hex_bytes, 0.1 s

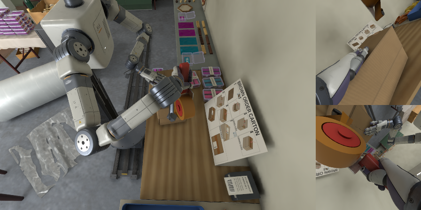R 132 448 436, 89 18 42, -45 47 76, 0, tips 52 70 101, 17 34 80, 5 31 78, -8 25 75, -17 26 77. L -51 765 661, 32 93 -16, -83 36 42, 29, tips 56 -104 74, 24 -143 97, 3 -154 102, -18 -145 97, -40 -123 85. Base. Camera 1719, -4 82 56, 100 5 0

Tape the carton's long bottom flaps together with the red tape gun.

8FC76F7DC86C800848FFF8008008008008008008008008008008008008008008008257928247FA7FD829D9480080080080C7F8804800800800800800800800800800800800800
